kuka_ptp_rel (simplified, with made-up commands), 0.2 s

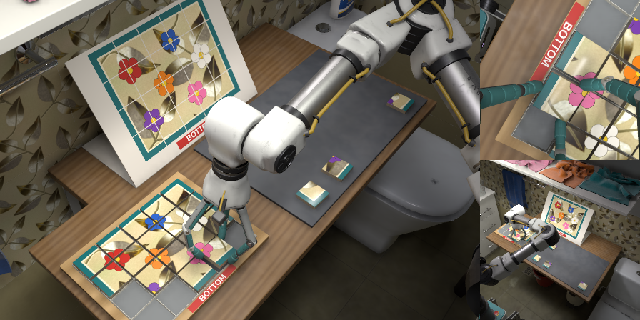R joints 125 36 -109 122 108 -66 87, 517 -24 33, 1 18 -98, 99 -10 0, 55, tips 0 -31 199, 30 18 200, -31 19 200. Torso joints 247. Base. Camera 204 388 859, 36 -56 -74, -84 -55 1

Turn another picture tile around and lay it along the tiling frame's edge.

GRIP(40.8)
SET_thumb({thumb_x 0.0, thumb_y -1.4, thumb_z 0.5})
SET_index({index_x 3.5, index_y 1.0, index_z 0.5})
SET_middle({middle_x -3.7, middle_y 1.2, middle_z 0.5})
